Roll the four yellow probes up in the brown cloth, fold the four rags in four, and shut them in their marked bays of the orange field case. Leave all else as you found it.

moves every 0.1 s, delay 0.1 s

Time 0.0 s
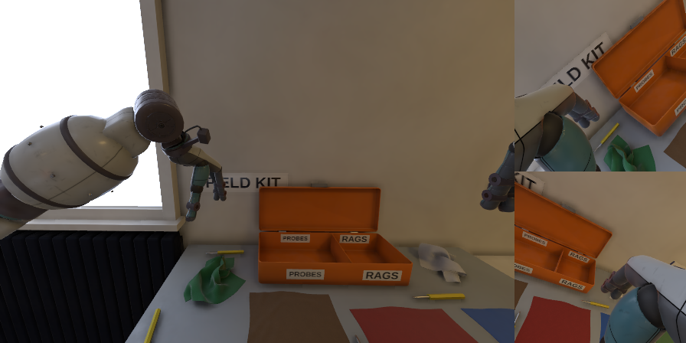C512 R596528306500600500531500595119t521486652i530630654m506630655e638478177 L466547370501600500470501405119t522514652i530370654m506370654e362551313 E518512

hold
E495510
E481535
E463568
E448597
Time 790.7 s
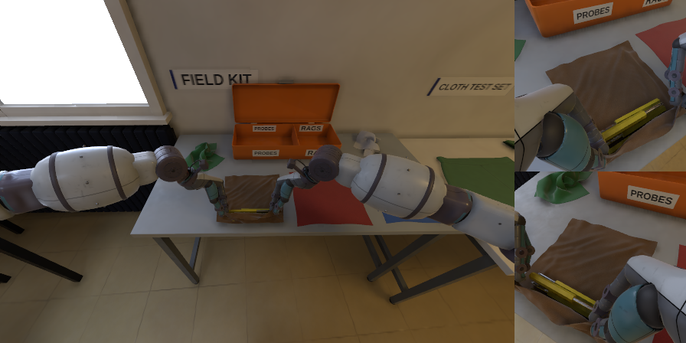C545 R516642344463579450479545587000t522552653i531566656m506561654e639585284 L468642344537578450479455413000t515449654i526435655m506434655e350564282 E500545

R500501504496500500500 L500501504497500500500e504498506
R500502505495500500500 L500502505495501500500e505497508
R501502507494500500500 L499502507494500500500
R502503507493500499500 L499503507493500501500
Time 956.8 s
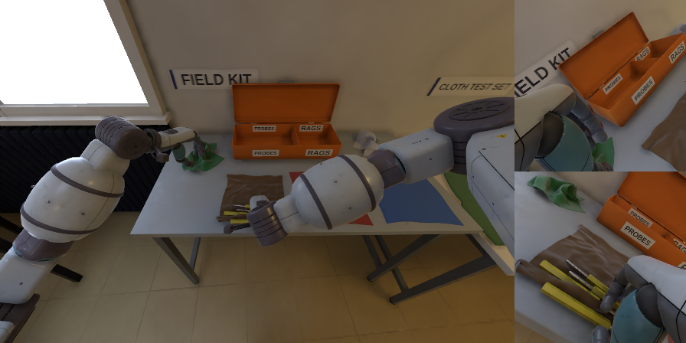C545 R499652337500600505500495600011t524536633i526581635m509554593e603550323 L442610378512597523459526412029t521467653i530417655m506417655e365616260 E500545

R501503499
R501503499
R500503498
R500503498
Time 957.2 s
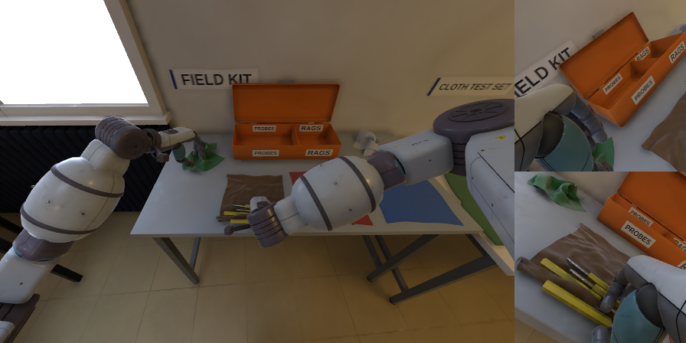C545 R500653337500600505500495600011t524536633i526581635m509554593e604551322 L442610378512597523459526412029t521467653i530417655m506417655e365616260 E500545

R500503498
R500503498
R500502497
R500502497
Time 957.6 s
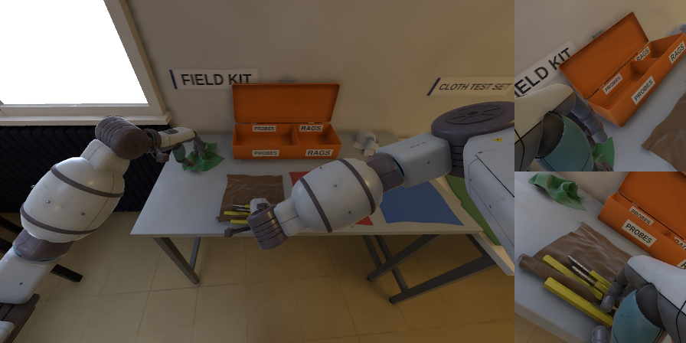C545 R500654336500600505500495600011t524536633i526581635m509554593e603552322 L442610378512597523459526412029t521467653i530417655m506417655e365616260 E500545

R500503497
R500503497
R500500500
R500499500
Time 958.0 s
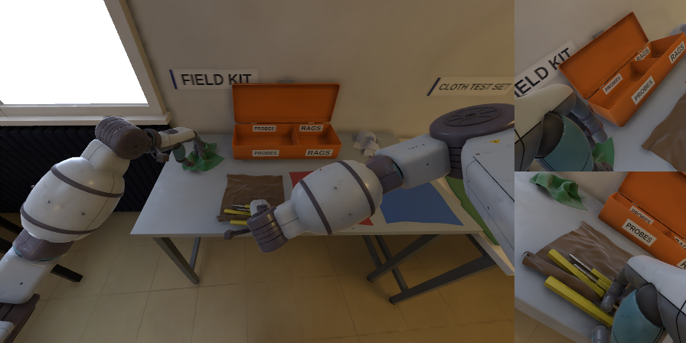C545 R499655335500600506500494600011t524536633i526581635m509554593e603553322 L442610378512597523459526412029t521467653i530417655m506417655e365616260 E500545

hold
hold
hold
hold
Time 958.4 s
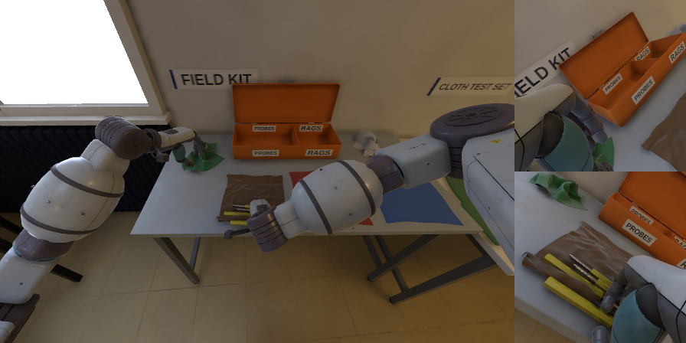C545 R500654335500600505500495600011t524536633i526581635m509554593e603553322 L442610378512597523459526412029t521467653i530417655m506417655e365616260 E500545

hold
R500500498i500499500
R500501497t500502499i500497499m500500499
R500502497t500504498i501495498m500499496
R500502498t500505498i501495498
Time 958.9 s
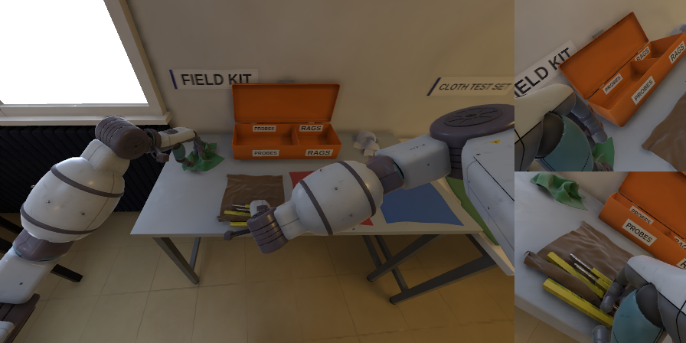C545 R500655334500600505500495600009t524537633i526579635m509554592e603553322 L442610378512597523459526412029t521467653i530417655m506417655e365616260 E500545

R500503499m500500496
R500500500t500503500i500497500m500500496
Rt500503500i500497500m500500496
Ri500497500m500500496
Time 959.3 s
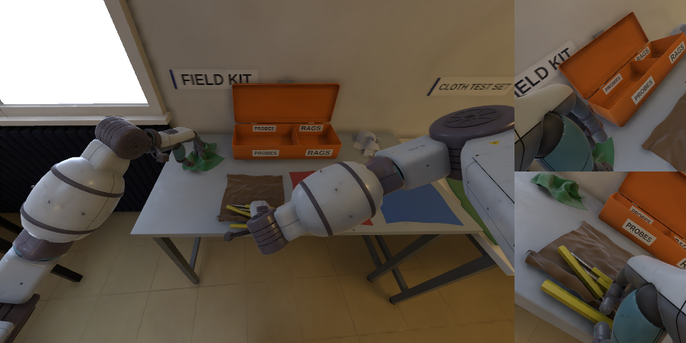C545 R500655334500600505500495600002t524542631i527575633m509553586e603554322 L442610378512597523459526412029t521467653i530417655m506417655e365616260 E500545

Rt500504499i500496499m500500496
Ri501496499m500500496
Rt501504499m500501497
Rt500499501i500502501m500501511
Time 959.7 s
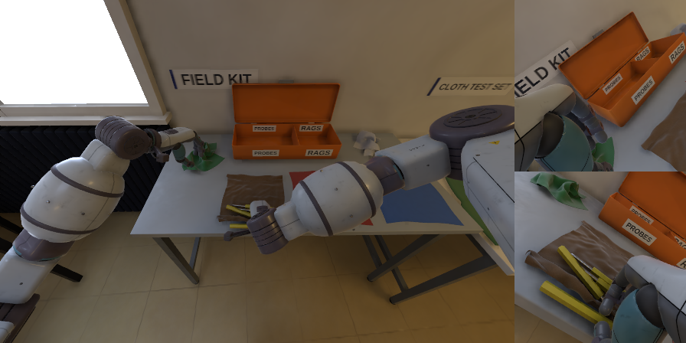C545 R500655334500600505500495600001t524542632i527573634m509554581e603554322 L442610378512597523459526412029t521467653i530417655m506417655e365616260 E500545

Rt500501500i500500501m500501511
Rt500504499i500497500m500501505
Ri500496499m500500496
Rt500504499m500500496
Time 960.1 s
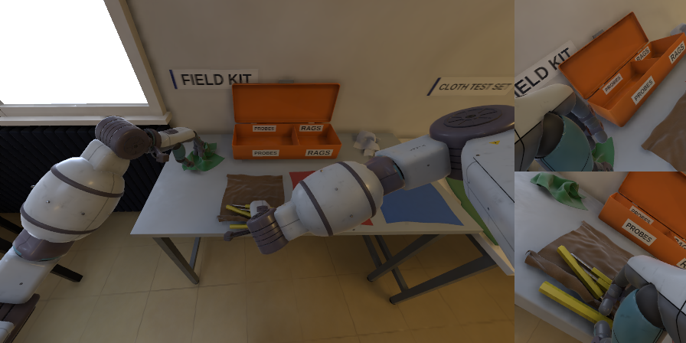C545 R500654334500600505500495600000t524543632i527574635m509555589e604554322 L442610378512597523459526412029t521467653i530417655m506417655e365616260 E500545

Rm500500496
Rm500500496
Ri501496498m500500496
Rm500500496
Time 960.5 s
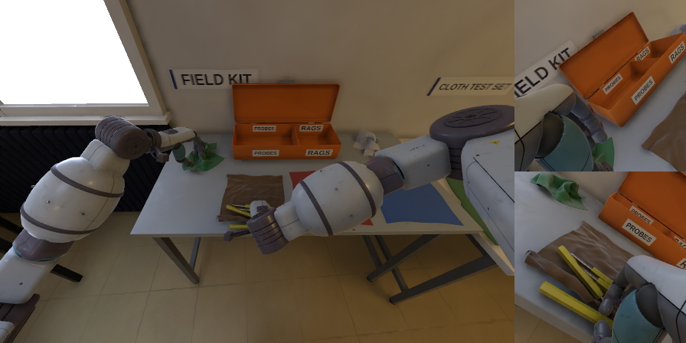C545 R500654334500600505500495600000t524544633i527574635m509554584e603554322 L442610378512597523459526412029t521467653i530417655m506417655e365616260 E500545

hold
Rm500501497
hold
hold
hold
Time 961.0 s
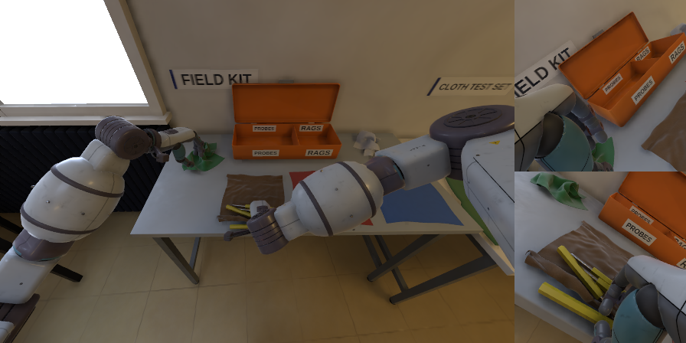C545 R500654334500600505500495600000t524544633i527573635m509556579e604554322 L442610378512597523459526412029t521467653i530417655m506417655e365616260 E500545

R499501499t500502499i500498499m500499505
R498501499t500496500i499503500m500499511
Rt500494501i499505501m500501510
Rt500494501i499505501m500501508
Ri499504501m500500503
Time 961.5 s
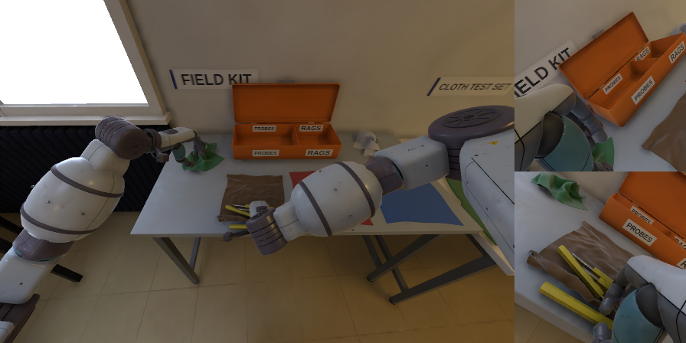C545 R499655333500600505500495600006t524539633i526577635m509555589e603554322 L442610378512597523459526412029t521467653i530417655m506417655e365616260 E500545

Rt500499500m500500502
Ri500502500m500499501
hold
R499500500
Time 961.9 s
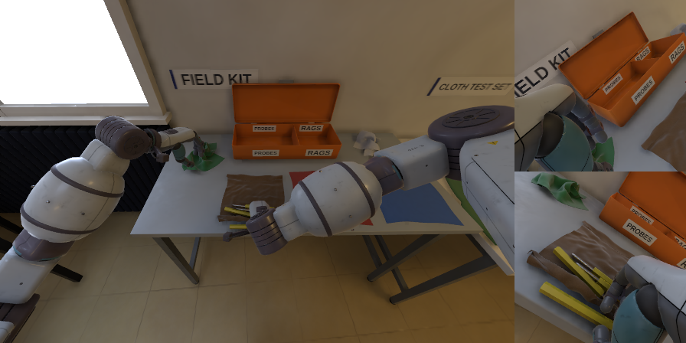C545 R499655334500600505500495600009t524537633i526580635m509555592e603554322 L442610378512597523459526412029t521467653i530417655m506417655e365616260 E500545

R498501500
R498501500
R498502500i500499500
R500500500
